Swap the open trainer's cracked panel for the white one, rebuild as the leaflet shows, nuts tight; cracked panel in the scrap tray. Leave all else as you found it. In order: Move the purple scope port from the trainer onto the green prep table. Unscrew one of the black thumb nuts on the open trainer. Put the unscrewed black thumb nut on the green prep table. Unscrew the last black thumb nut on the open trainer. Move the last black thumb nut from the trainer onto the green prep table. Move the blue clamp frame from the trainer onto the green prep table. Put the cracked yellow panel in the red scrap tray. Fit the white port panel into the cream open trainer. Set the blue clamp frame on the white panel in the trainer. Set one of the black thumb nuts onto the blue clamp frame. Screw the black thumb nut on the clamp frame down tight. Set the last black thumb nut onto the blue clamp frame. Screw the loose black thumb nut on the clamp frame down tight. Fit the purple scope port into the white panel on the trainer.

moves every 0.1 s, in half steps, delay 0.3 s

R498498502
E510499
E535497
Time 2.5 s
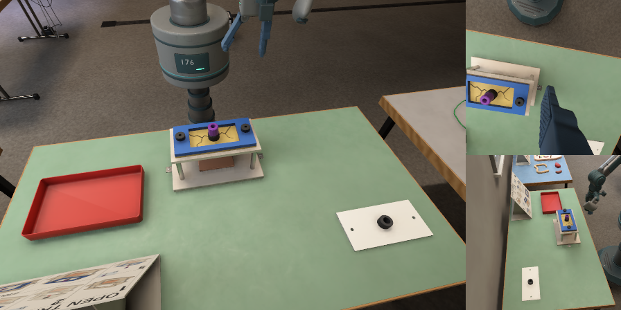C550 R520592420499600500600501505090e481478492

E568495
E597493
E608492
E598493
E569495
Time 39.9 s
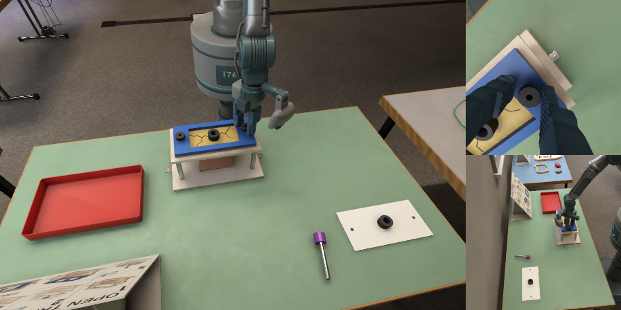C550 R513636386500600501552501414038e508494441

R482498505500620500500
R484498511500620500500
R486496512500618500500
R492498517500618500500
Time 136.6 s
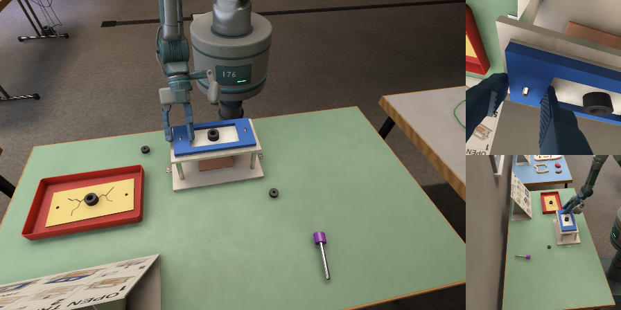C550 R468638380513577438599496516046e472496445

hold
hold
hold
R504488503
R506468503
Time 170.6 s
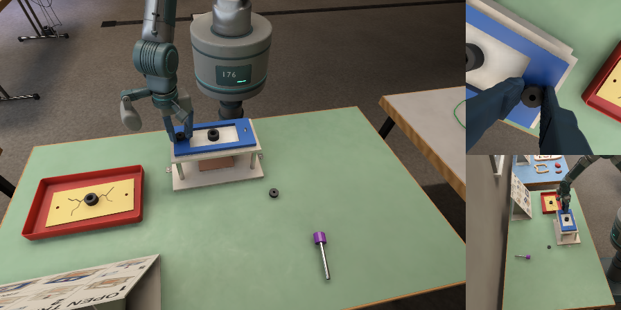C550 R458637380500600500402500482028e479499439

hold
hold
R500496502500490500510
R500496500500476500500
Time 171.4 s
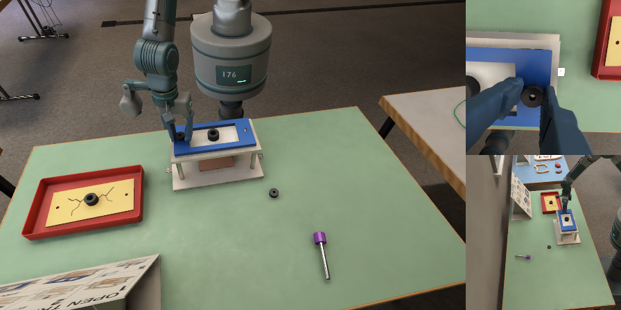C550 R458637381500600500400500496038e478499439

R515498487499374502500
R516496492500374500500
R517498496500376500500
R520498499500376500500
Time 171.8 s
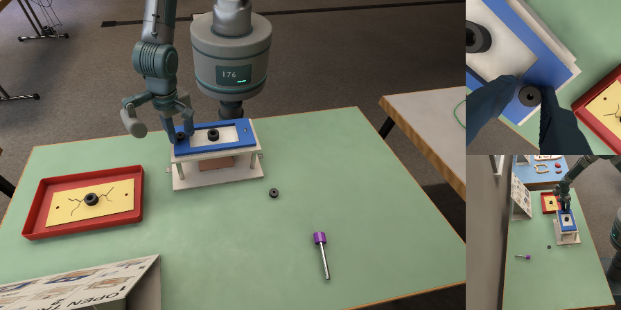C550 R459637377500600500437500423038e479500438

R521498503500376500500
R520496505500376500500
R519496510498376500500
R516498513498376499500
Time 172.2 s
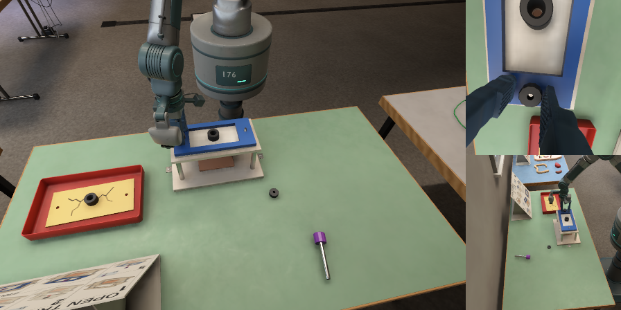C550 R462637377500600501518501402038e481500437

R513498517500376500500
R509498519501376501500
R506496519500376500500
R503496522500376500500
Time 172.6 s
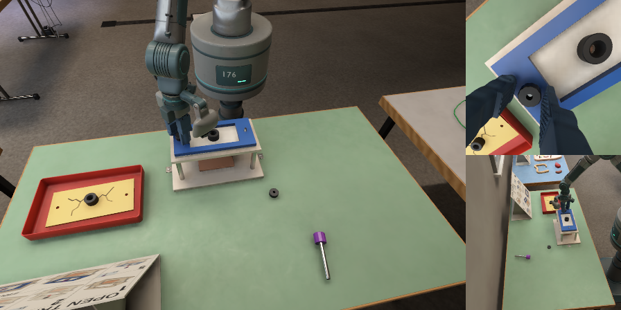C550 R465637379500600500587500450038e482499438

R498496520500376500500
R493498519500376502500
R488498515499376502500
R486498510502384501500
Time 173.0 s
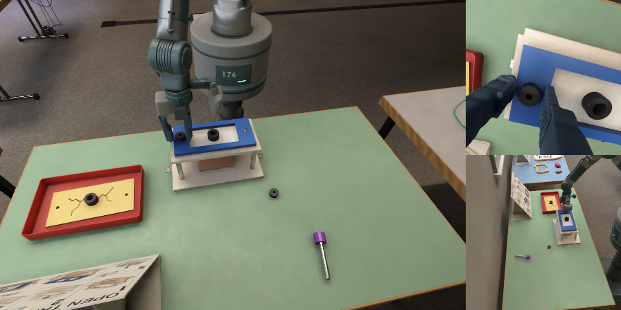C550 R466637382500600500594500534038e483497440

R490498504501424501500
R497498502500468500500
hold
hold
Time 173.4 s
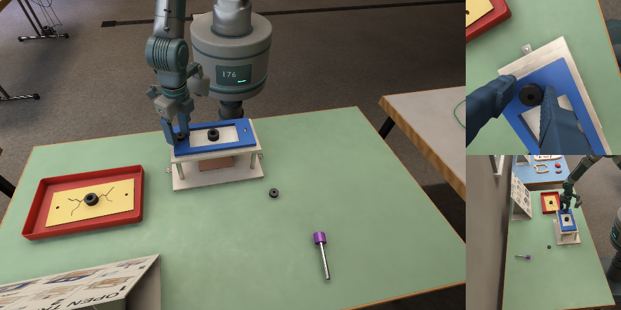C550 R463637384500600500546500589038e481497441

hold
R503498501501508502462
R504498500500522500500
R509496496500562500500
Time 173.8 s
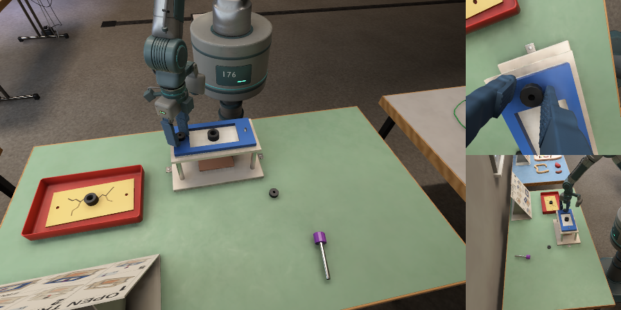C550 R463637384500600500543500590038e481497441

R512496493500600500500
R512496489500622500500
R509496487499628499500
R505496487498628499500
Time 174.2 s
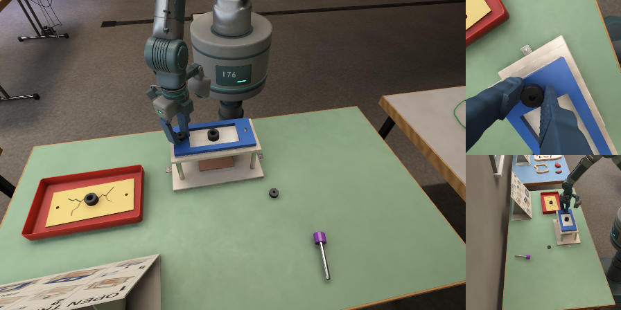C550 R464637383500600501574500567028e482497440

R502496486498626499500
R499496488498626500500
R496496488498628500500
R492496490498628501500
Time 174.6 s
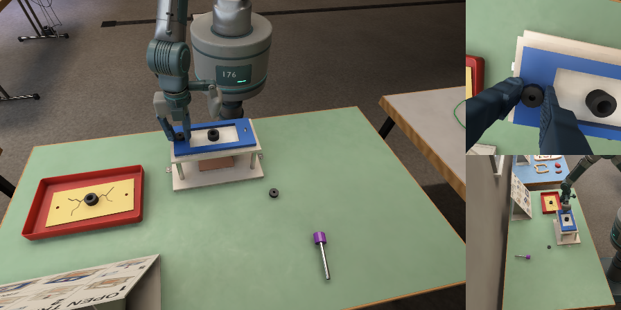C550 R465637380500600501599500485028e482499439

R490496492498628501500
R487496496499626501500
R487496499499626502500
R487496502500628500500
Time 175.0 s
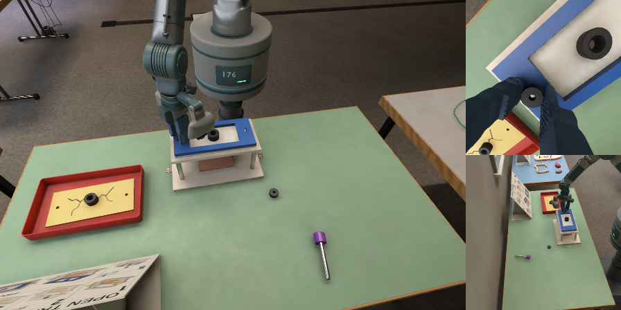C550 R463637378500600501551501414028e481500438

R487496507500628500500
R487496510500630500500
R489496512500622500500
R493496511500582500500
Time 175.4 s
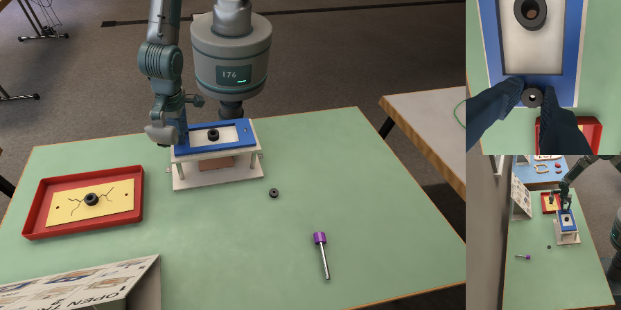C550 R460637377500600500467500406028e480500438

R500498508501536501500
hold
hold
hold
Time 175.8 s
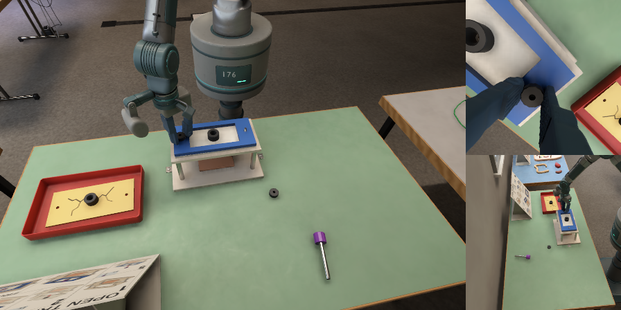C550 R459637379500600499421499439028e479500439

hold
R503498502501502498516
hold
hold
R503498502500500500500
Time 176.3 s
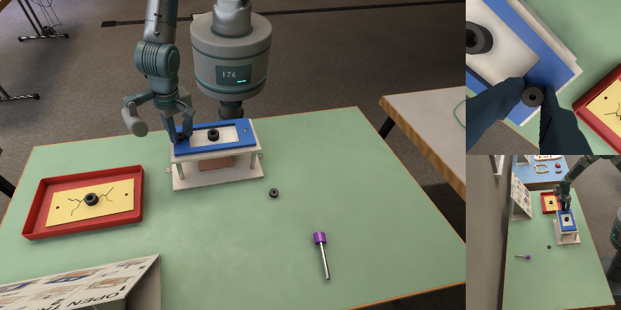C550 R459637379499600500421499439028e479500438

R503494502
R500478500
R501460498500496500500
R520452493500472500500
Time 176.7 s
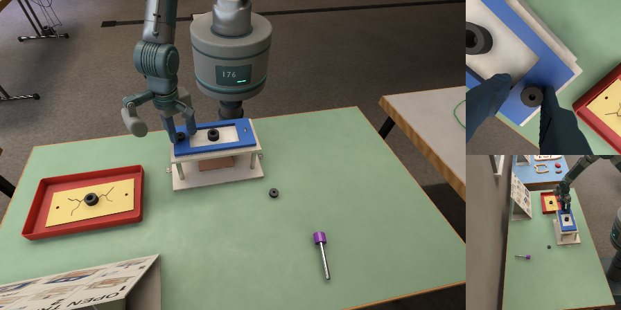C550 R459637379500600500420500440044e479500438

R545458487500444500500
R570476481500418500500
R582490477500404500500
R588498478500398500500
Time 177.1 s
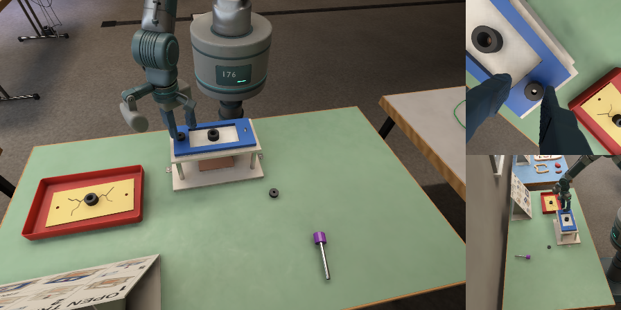C550 R462629377500600500433500426044e482496441

R588498478500396500500
R588496480500396500500
R587496478500396498500
R586498478498398498500
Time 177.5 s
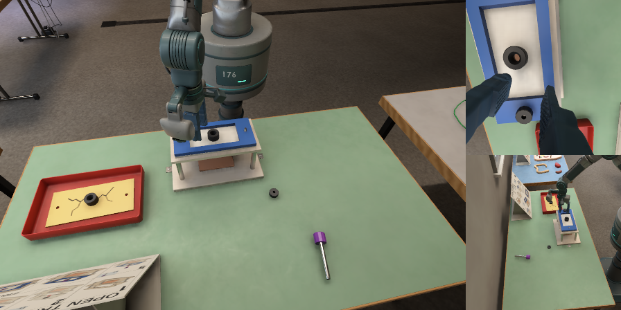C550 R479628372499600501496501400044e491496439

R585498478499398497500
R587502479498398499500
R587504478500396500500
R582512479500396500500
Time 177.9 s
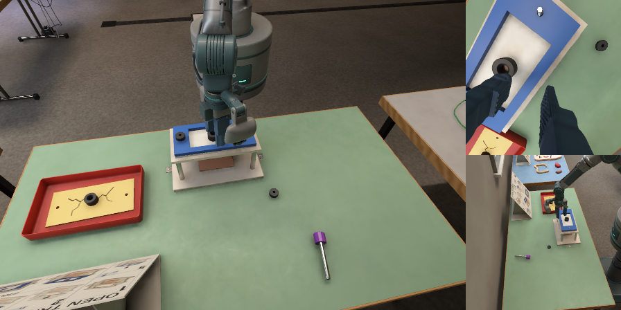C550 R496628367500600500563501422044e500498437

R579520480499398498500
R576532481499398498500
R574542482500398498500
R568558483500396500500
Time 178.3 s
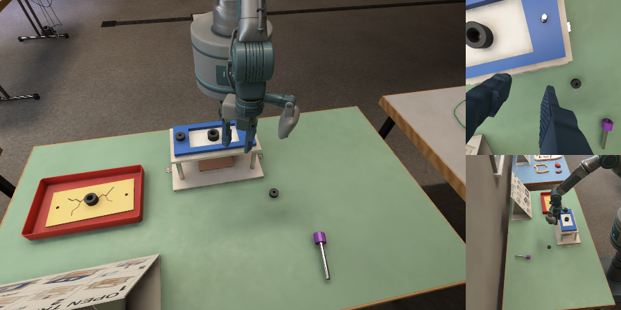C550 R513631363499600500599501483044e508502433

R562570484498398500500
R555580487498404499500
R547580489498414499500
R536568492500432500500
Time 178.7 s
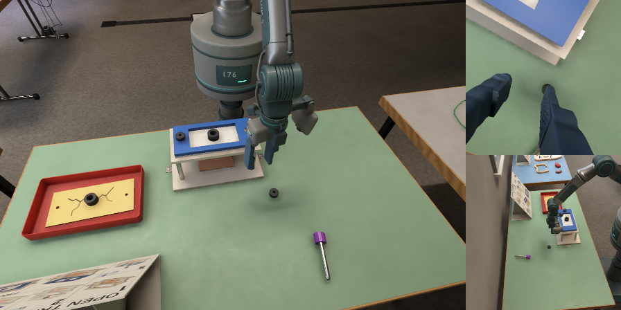C550 R527643359499600501585500552044e516511427

R525546495499452498500
R512522499499476498500
hold
hold
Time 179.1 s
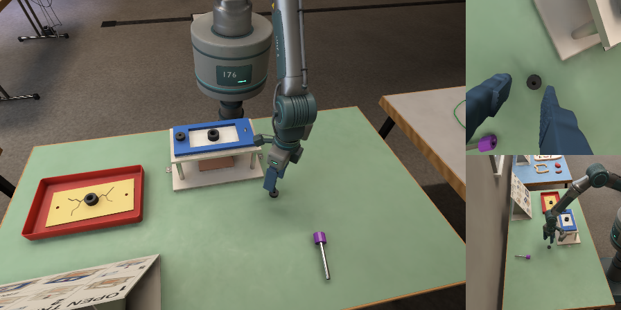C550 R535657356499600501550500587044e522523421

hold
R498498501500500500500
hold
R498510501500500500497
R498530501
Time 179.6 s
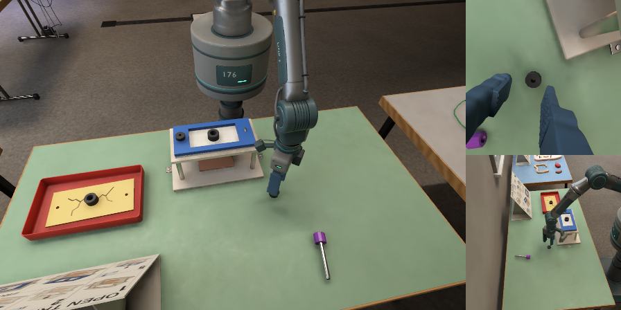C550 R535658356500600501547500588044e522523421

R496552500
R495560498
R495554498
R497538499497502499500
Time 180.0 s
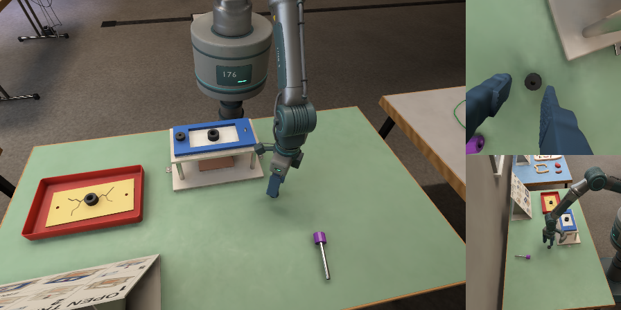C550 R535663356500600501547499588041e522528419

R497522499
hold
R498500501
hold
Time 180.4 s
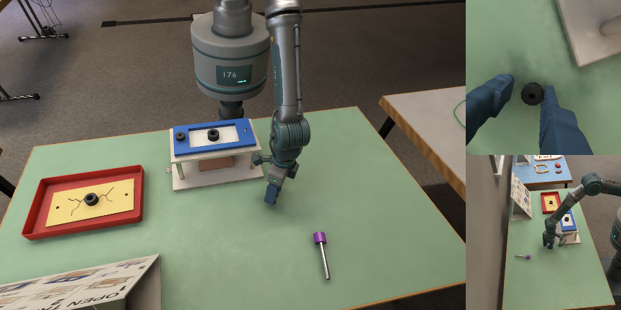C550 R534673356500600500548500588041e522534416

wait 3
R498498501
hold
hold
R498496501
hold
hold
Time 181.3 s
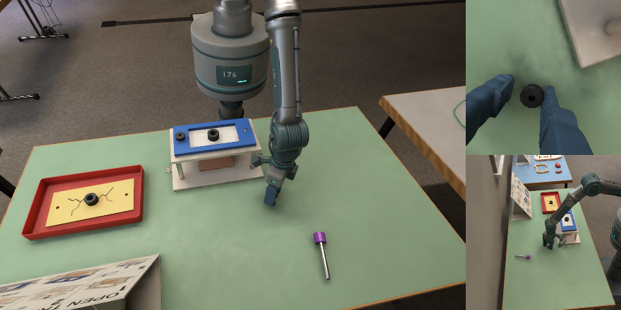C550 R534673355500600500548500588041e522535416

hold
R499498503500500500460
hold
hold
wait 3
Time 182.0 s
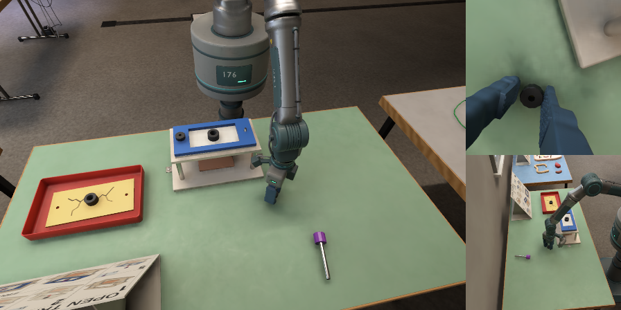C550 R534673355500600500548500588028e522535416

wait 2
R498476501500498500500
R497452504500494500500
R492424511500470500500
R484412522500442500500
R479400527500420500500
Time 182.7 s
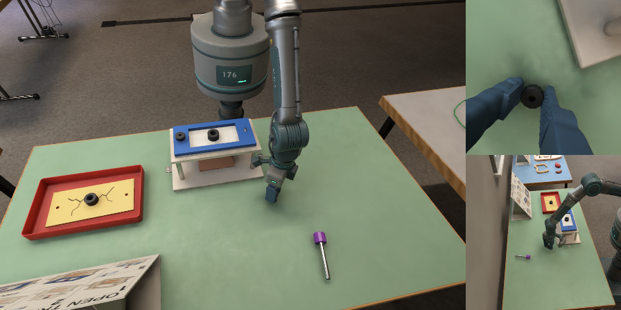C550 R534671355500600500547500588028e522532417

R474398531501412502500
R469400539500406502500
R463406545502404502500
R455418555502402500500
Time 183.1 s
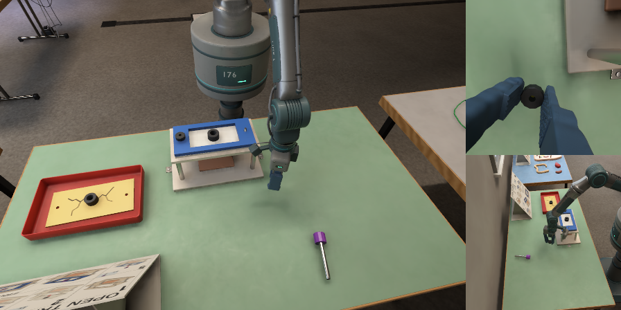C550 R531653359500600499507501600028e519515425

R449432564502400501500
R440452576500404500500
R436466582499410502500
R435482581500420503500
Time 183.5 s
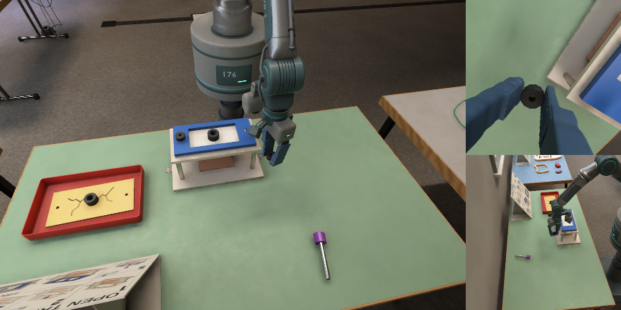C550 R523636368500600500443500582028e513500436

R440494574501430502500
R458510553501448502500
R476522530501466502500
R492518512500484502500
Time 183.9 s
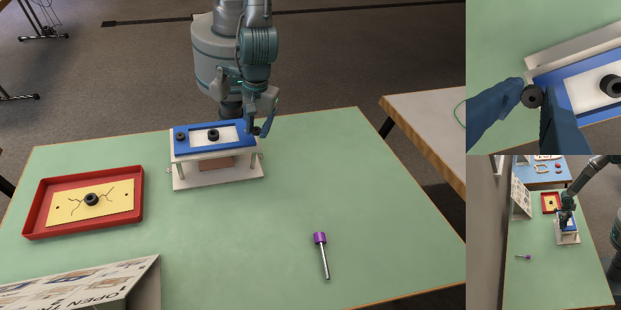C550 R511630384500600499406501535028e506490445

hold
R498496502500500500500
hold
hold
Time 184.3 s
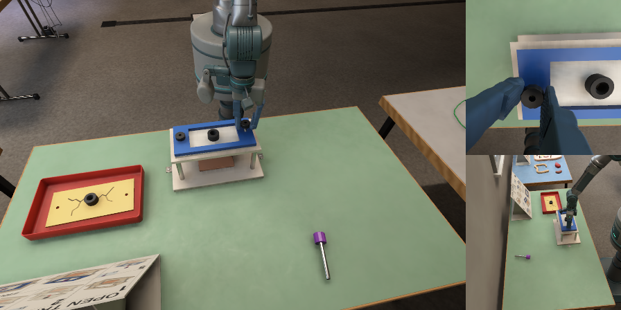C550 R507633389500600500401500514028e505490445

R500500502
R502502502
R503506504
R500508502
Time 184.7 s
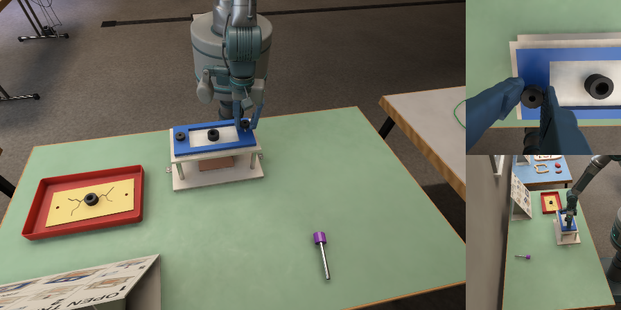C550 R506633390500600500401500514028e505490445

R498510502
R498510502
R498508502
hold
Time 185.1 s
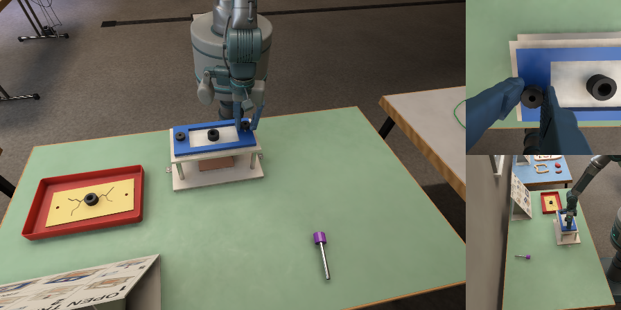C550 R507635390500600500401500514028e505491444

hold
R499500508500546500500
R502500514500594500500
R506500517500620500500
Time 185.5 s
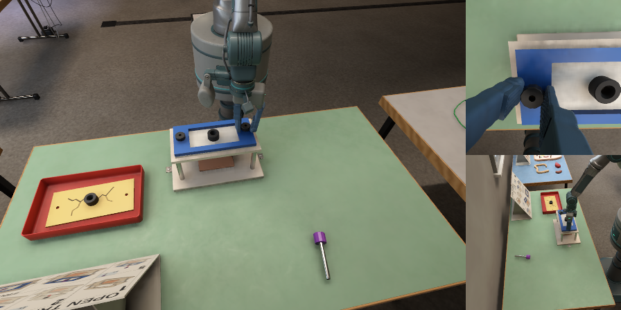C550 R507636390500600500401500515028e505492443

R509500515500622500500
R511500512502622499500
R513500509500622497500
R515500506499622497500
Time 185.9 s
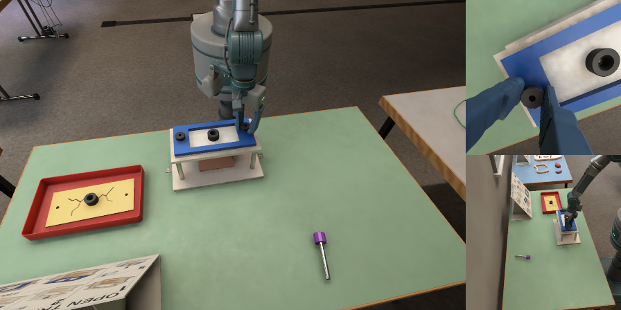C550 R508636392499600500428500569028e506491444

R514500502501622498500
R514500499500620496500
R514500496499620496500
R512500493499620498500
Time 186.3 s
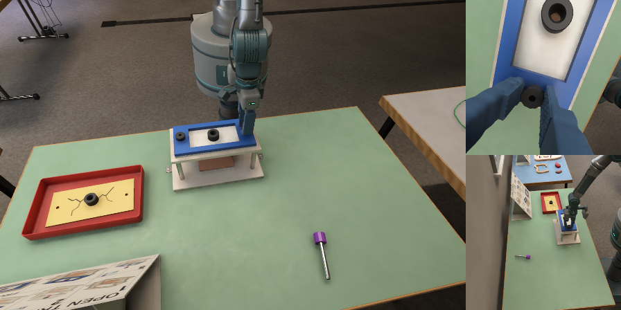C550 R510636393499600500504500600028e508491444

R511500491499622498500
R507500487499622499500
R504500486499622497500
R501500486499620497500
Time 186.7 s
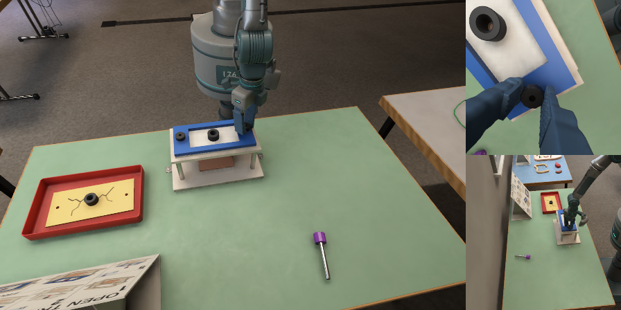C550 R513636392499600501577500564028e509491443

R498500486498620498500
R493500486498622498500
R491500488498622499500
R488500490497622499500
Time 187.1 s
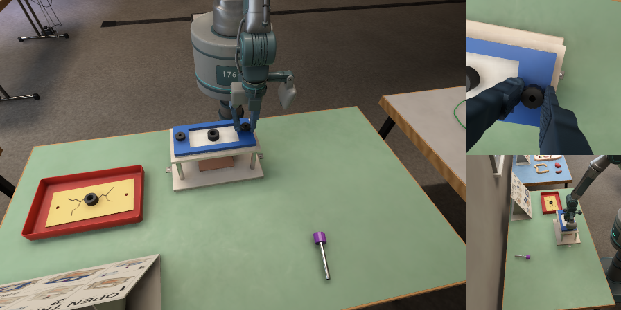C550 R514636389499600501599501484028e509493442

R485500491499620498500
R484500495498620499500
R483500498498622499500
R483500502500622500500
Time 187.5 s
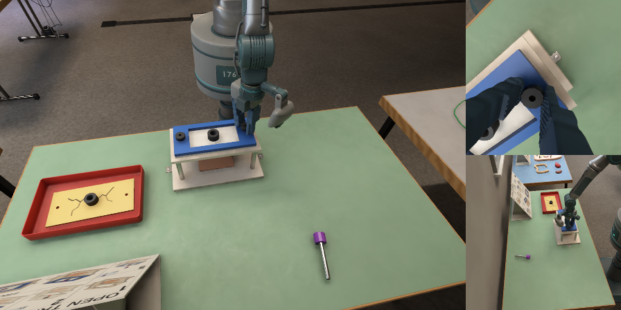C550 R513636386500600501553501416028e508494441

R482498505500622500500
R483496509500620502500
R486494512501620502500
R487494513500620500500
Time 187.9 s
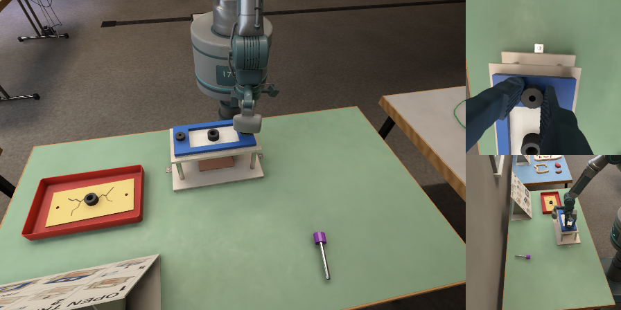C550 R510636386501600501472501404028e506493441

R490492516500614500500
R493492512502574501500
R497492507502530501500
hold
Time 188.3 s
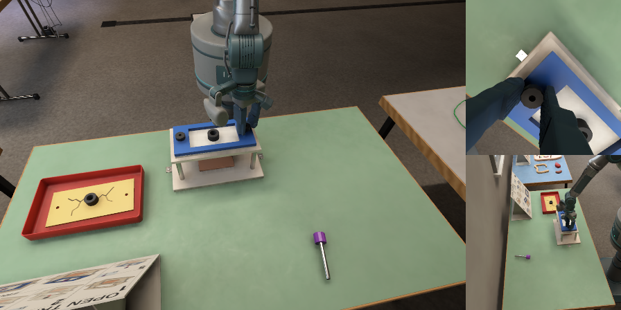C550 R508636388500600500410500457028e505492442

hold
R495494503500492500510
R496494501500478500500
R497494495500440500500
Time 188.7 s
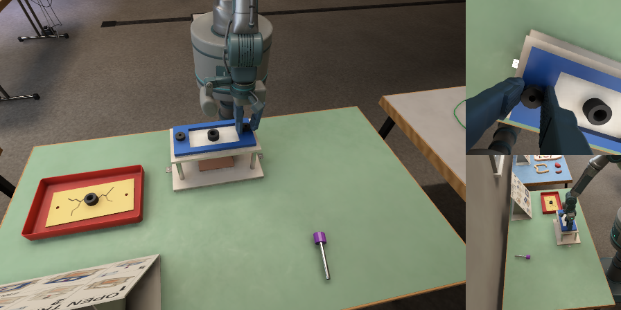C550 R507636388500600500402500479028e505492442

R501496488500404500500
R508500486499384502500
R513500487499380502500
R516498493500380500500
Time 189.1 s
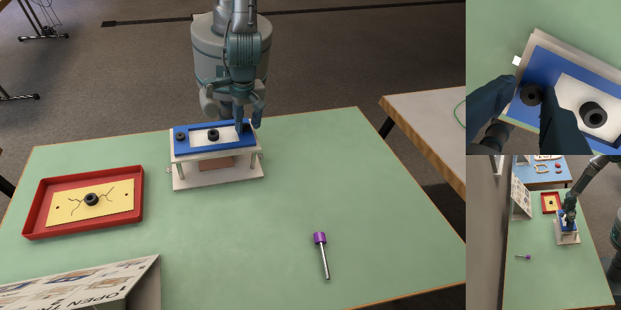C550 R507636388500600500412500453038e505493442

R517496497500380500500
R517496500500380500500
R519498503498380500500
R518498507498380500500
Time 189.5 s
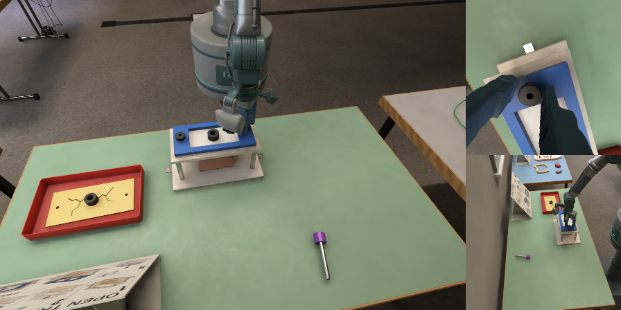C550 R509636385500600501475501403038e507494441

R516498511500380500500
R513496514500380500500
R509498518500382500500
R506498521500382500500
